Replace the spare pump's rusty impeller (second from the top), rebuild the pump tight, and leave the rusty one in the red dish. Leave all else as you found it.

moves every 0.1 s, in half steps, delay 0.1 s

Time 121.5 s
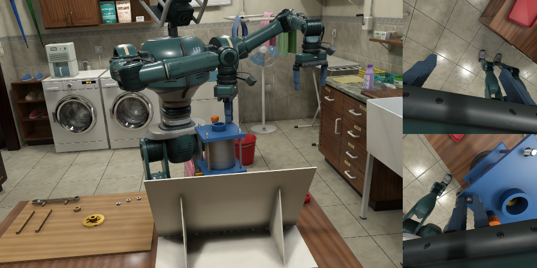C519 R520594542500600500466500406017e446548533 L601579588500600500408499461110e596519663

R500500500500600500500
R500500500500610500500
R499500499500610500500
R500500500500612500500
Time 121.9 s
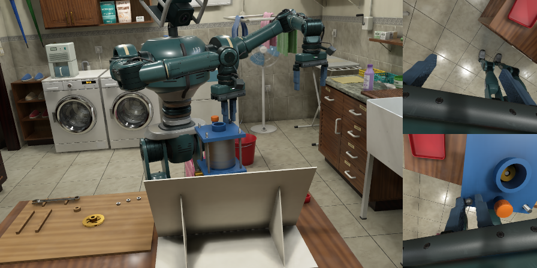C519 R520594542500600500412500453019e446548533 L601579588500600500408500461110e596519663

R500500500500614500500
R500500500500612500500
R500500500500610500500
R500500500500612500500
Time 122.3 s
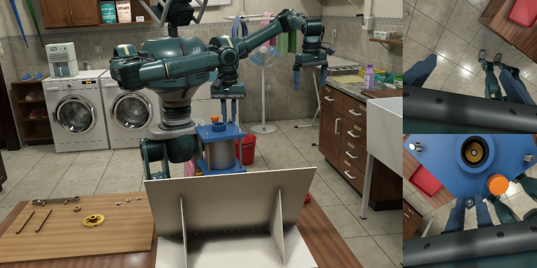C519 R520594542500600500406500535019e446547533 L601579588500600500408499461110e596519663

R500500500501612499500
R500500500501612499500
R500500500501612501500
R500500500501610501500
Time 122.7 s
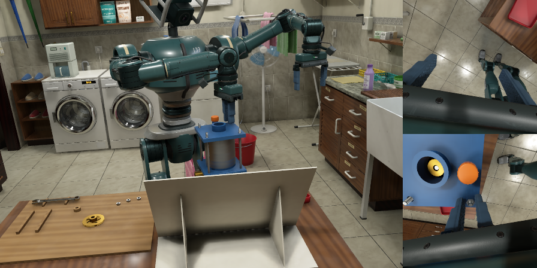C519 R520594542500600500464500593019e445547533 L601579588500600500408500461110e596519663

R500500500500610500500
R500500500500612500500
R500500500500612500500
R500500500501610501500
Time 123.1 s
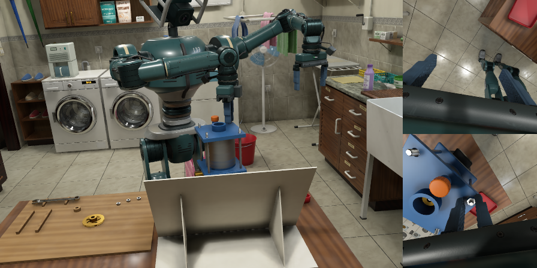C519 R520594542500600500545500589019e445546533 L601579588500600500408500461110e596519663

R500500500501612501500
R500500500499612501500
R500500500499612501500
R500500500500612500500
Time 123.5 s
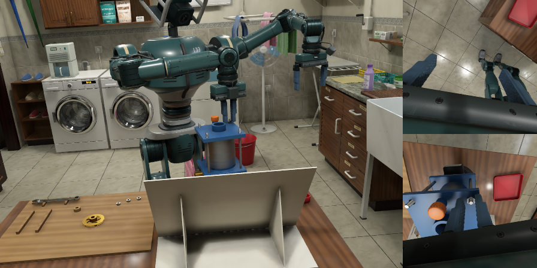C519 R520594542500600500596500527019e445545533 L601579588500600500408500461110e596519663

R500500500500610500500
R500500500501612501500
R500500500501602501500
R500500500500564500500
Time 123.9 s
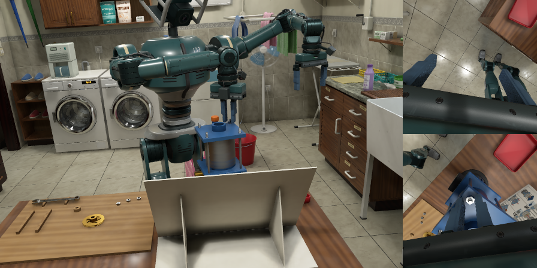C519 R520594542500600500585500447019e446544533 L601579588500600500408499461110e596519663

R500500500500524500500
hold
hold
R500500500500476500481
